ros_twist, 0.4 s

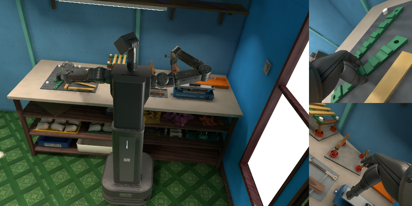R 451 -301 276, 0 0 -100, 100 0 0, 81, tips 13 -10 103, 18 89 104, 3 90 105, -11 90 102, -24 88 86. L 494 669 22, 1 0 -100, -23 -97 0, 24, tips 12 -19 105, 17 -56 106, 4 -55 106, -10 -56 102, -23 -56 92. Base. Camera -1316 -117 1184, 80 -3 -59, 2 -100 8

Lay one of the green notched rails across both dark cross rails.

right_twist: {linear: {x: 0.000, y: 0.000, z: 0.000}, angular: {x: 0.00, y: 0.00, z: 0.00}}
right_gripper: {position: 0.081}
right_thumb: {thumb_x: 0.000, thumb_y: 0.000, thumb_z: 0.000}
right_index: {index_x: 0.000, index_y: 0.000, index_z: 0.000}
right_middle: {middle_x: 0.000, middle_y: 0.000, middle_z: 0.000}
right_ring: {ring_x: 0.000, ring_y: 0.000, ring_z: 0.000}
right_little: {little_x: 0.000, little_y: 0.000, little_z: 0.000}
left_twist: {linear: {x: -0.001, y: 0.001, z: 0.036}, angular: {x: 0.00, y: 0.00, z: 0.00}}
left_gripper: {position: 0.008}
left_thumb: {thumb_x: 0.002, thumb_y: -0.027, thumb_z: -0.003}
left_index: {index_x: 0.000, index_y: 0.016, index_z: -0.004}
left_middle: {middle_x: 0.000, middle_y: -0.004, middle_z: -0.002}
left_ring: {ring_x: 0.000, ring_y: 0.013, ring_z: 0.000}
left_little: {little_x: 0.000, little_y: 0.014, little_z: 0.000}
cmd_vel: {linear: {x: 0.000, y: 0.000}, angular: {z: 0.000}}
